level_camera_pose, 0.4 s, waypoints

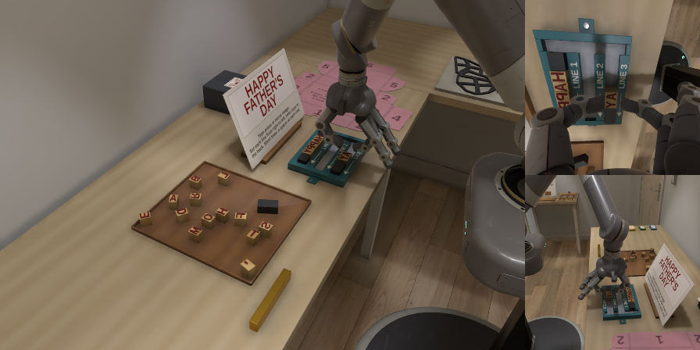R 212 642 908, 6 100 -4, 87 -8 -49, 24, tips 0 -24 158, 30 112 167, 0 22 161, -30 112 167. Camera 697, 0 63 78, 100 0 0
R553660477506600496587492451024t500500500i500500500m500500500r500500500

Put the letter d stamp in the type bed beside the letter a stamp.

R539652469507600497593493463025i500510491m500500499r500512491
